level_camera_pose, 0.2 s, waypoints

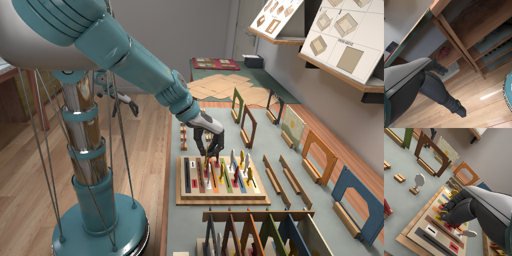R 62 399 577, 0 100 2, 100 0 7, 1, tips 15 39 125, 21 55 126, 5 55 125. L -328 599 1178, -1 100 0, -98 -1 -21, 96, tips 15 12 123, 21 -106 124, 4 -106 125. Base. Camera 1317, 3 49 87, 100 -5 0
R516600394500600502600500507001t500500500i500500500m500500500 L418650545499600500402499479096t500500500i500500500m500500500 B500500500

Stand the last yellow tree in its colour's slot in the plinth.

R516600394499600504600500507000m500500501
